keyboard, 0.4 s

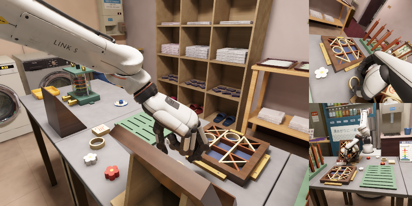R 61 347 430, 2 100 1, 97 -1 -24, 58, tips 21 27 177, 34 106 178, 9 106 178, -14 57 94, -30 56 84. Base. Camera 416, -1 40 92, 100 2 0

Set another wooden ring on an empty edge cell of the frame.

> a5 f18 s3 e1
